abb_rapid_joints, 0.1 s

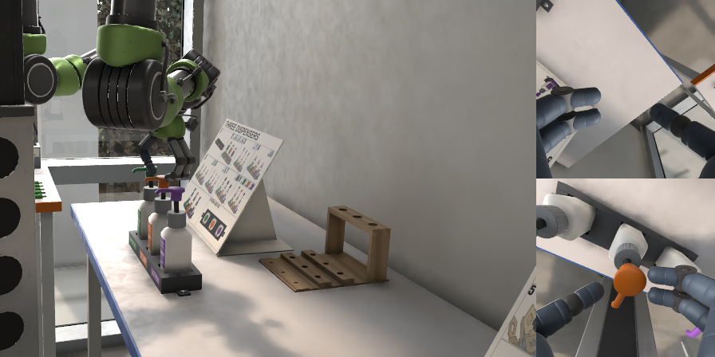R joints -35 -19 119 38 -83 117, 266 2 190, -5 2 -100, 17 -98 -3, 40, tips 0 -29 129, 12 28 130, -12 28 131. L joints 18 -7 118 -42 -107 -102, 367 385 242, 0 0 -100, -34 94 0, 45, tips 0 32 130, 12 -31 131, -12 -31 131. Torso joints 816. Base. Camera -479 -1051 464, 69 69 -20, 71 -70 5
T_ROB_R: MoveAbsJ [-35.4,-19.3,118.8,38.4,-82.8,117.1], vmax, fine, tool0;
T_ROB_R: g_MoveTo 40.0;
T_ROB_R: Set_thumb [0.0,-28.9,128.9];
T_ROB_R: Set_index [11.5,28.2,130.3];
T_ROB_R: Set_middle [-11.5,28.2,130.7];
T_ROB_L: MoveAbsJ [17.6,-7.0,117.5,-42.1,-107.1,-101.9], vmax, fine, tool0;
T_ROB_L: g_MoveTo 45.4;
T_ROB_L: Set_thumb [0.0,31.7,129.5];
T_ROB_L: Set_index [11.5,-30.8,130.8];
T_ROB_L: Set_middle [-11.5,-30.8,130.8];
Set_torso [815.9];
Set_base [0.0,0.0,0.0];

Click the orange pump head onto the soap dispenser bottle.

T_ROB_R: MoveAbsJ [-37.8,-20.2,121.8,35.2,-82.0,118.9], vmax, fine, tool0;
T_ROB_R: g_MoveTo 43.6;
T_ROB_R: Set_thumb [0.0,-31.2,128.7];
T_ROB_R: Set_index [11.5,30.7,130.1];
T_ROB_R: Set_middle [-11.5,30.2,130.6];
T_ROB_L: g_MoveTo 45.2;
T_ROB_L: Set_thumb [0.0,31.9,129.1];
T_ROB_L: Set_index [11.5,-30.8,130.1];
T_ROB_L: Set_middle [-11.5,-30.8,130.1];
Set_base [0.0,-0.1,0.0];
